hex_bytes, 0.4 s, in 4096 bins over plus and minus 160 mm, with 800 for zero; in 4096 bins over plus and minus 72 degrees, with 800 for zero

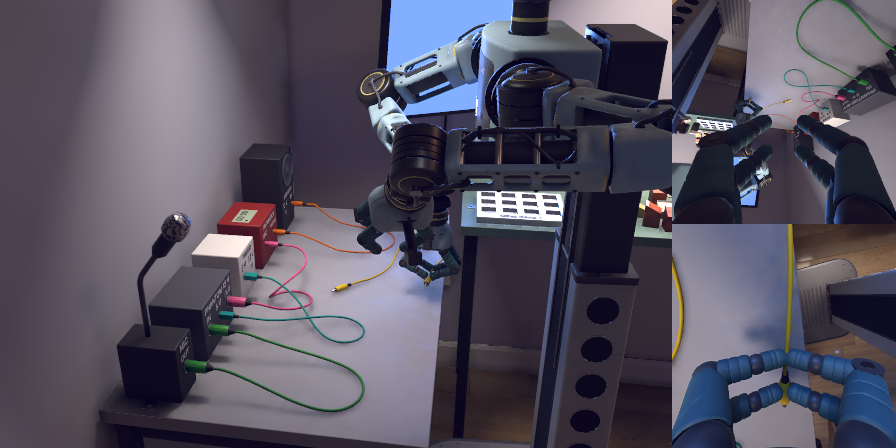R 183 690 1254, 0 100 0, 94 0 -33, 0, tips 19 -4 108, 19 8 108, -19 10 107, -19 -9 107. L 70 423 905, -10 74 66, -99 0 -15, 25, tips 19 21 131, 19 -20 131, -19 -20 131, -19 21 131. Base. Camera 717, -1 41 91, 100 2 0

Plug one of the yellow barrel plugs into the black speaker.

9E24AF4DC7FF7FA9B2FF18008008008007F07F9800800800800800800800800800800800800C51800800800800800800800800800800800800800800800
